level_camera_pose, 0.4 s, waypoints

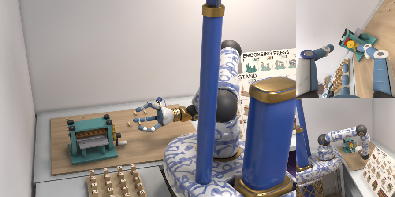R -48 802 1501, -96 -3 -29, -2 100 -5, 68, tips 0 -42 147, 36 21 147, -36 21 146. Base. Camera 935, 0 43 91, 100 1 0
R488701625404497471498600495068t500500500i500500500m500500500 B500500500

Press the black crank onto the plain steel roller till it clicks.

R489697626405496471498600494069t500499500i501500500
